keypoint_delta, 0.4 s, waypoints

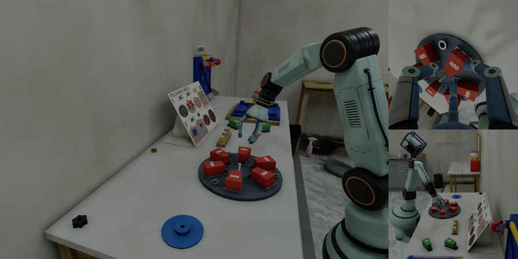R 232 390 902, -37 92 -14, 90 32 -29, 48, tips 0 -30 146, 25 15 146, -31 18 146. Base. Camera 499, 0 36 93, 100 0 0

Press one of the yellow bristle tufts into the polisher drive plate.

R382502627581539532578500529t500499500i502501500m504498500 B500500500
